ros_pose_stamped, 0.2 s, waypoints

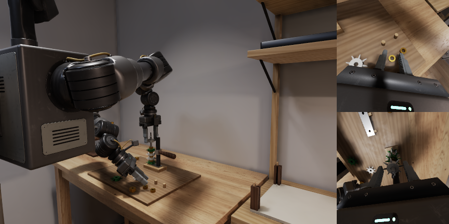R 606 -10 161, 0 0 -100, 98 -18 0, 55. L 402 -129 47, 41 -58 -71, -82 -57 0, 31. Base. Camera -258 -667 418, 84 53 -11, 53 -84 -2
right_pose: {position: {x: 0.6061, y: -0.0099, z: 0.1608}, orientation: {x: 0.767, y: 0.642, z: -0.001, w: 0.002}}
right_gripper: {position: 0.0548}
left_pose: {position: {x: 0.4017, y: -0.1287, z: 0.0474}, orientation: {x: 0.819, y: -0.428, z: 0.340, w: 0.175}}
left_gripper: {position: 0.0315}
base: {forward: 0.0000, left: 0.0000, turn_left: 0.000}

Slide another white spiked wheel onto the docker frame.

right_pose: {position: {x: 0.6063, y: -0.0099, z: 0.1356}, orientation: {x: 0.767, y: 0.642, z: -0.001, w: 0.002}}
right_gripper: {position: 0.0698}
left_pose: {position: {x: 0.4017, y: -0.1290, z: 0.0473}, orientation: {x: 0.819, y: -0.428, z: 0.340, w: 0.175}}
base: {forward: -0.0001, left: 0.0000, turn_left: 0.000}
